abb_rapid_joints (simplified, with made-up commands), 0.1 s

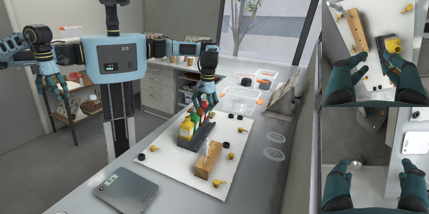R joints 99 93 -70 142 113 -108 18, 281 -300 364, 0 0 -100, 83 56 0, 112, tips 19 -66 131, 19 66 131, -19 66 131, -19 -66 131. L joints 86 68 -83 108 -90 94 -118, 449 305 261, -1 0 -100, -93 -37 1, 32, tips 18 24 131, 19 -24 131, -19 -24 131, -19 24 131. Torso joints 882. Base. Camera 1114 -192 667, -82 35 -45, 39 92 0
T_ROB_R: MoveAbsJ [98.8,92.8,-70.3,141.6,112.8,-107.5,18.0], v10, fine, tool0;
T_ROB_R: g_MoveTo 111.7;
T_ROB_R: Set_thumb [18.6,-65.9,131.1];
T_ROB_R: Set_index [18.6,65.7,131.2];
T_ROB_R: Set_middle [-18.6,65.7,131.2];
T_ROB_R: Set_ring [-18.6,-65.7,131.2];
T_ROB_L: MoveAbsJ [85.6,68.0,-82.8,108.4,-90.2,93.9,-117.7], v10, fine, tool0;
T_ROB_L: g_MoveTo 32.0;
T_ROB_L: Set_thumb [18.2,23.8,130.9];
T_ROB_L: Set_index [18.6,-24.4,131.4];
T_ROB_L: Set_middle [-18.6,-24.0,131.0];
T_ROB_L: Set_ring [-18.6,23.9,130.9];
Set_torso [882.4];
Set_base [0.0,0.0,0.0];

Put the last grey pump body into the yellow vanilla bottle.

T_ROB_R: MoveAbsJ [98.8,92.9,-70.3,141.6,112.9,-107.5,17.9], v10, fine, tool0;
T_ROB_L: MoveAbsJ [86.8,53.4,-82.6,91.8,-92.3,94.8,-113.4], v800, fine, tool0;
T_ROB_L: g_MoveTo 31.9;
T_ROB_L: Set_index [18.6,-24.5,131.4];
T_ROB_L: Set_middle [-18.6,-23.3,131.2];
T_ROB_L: Set_ring [-18.6,23.3,131.3];
Set_base [0.1,-0.1,0.0];
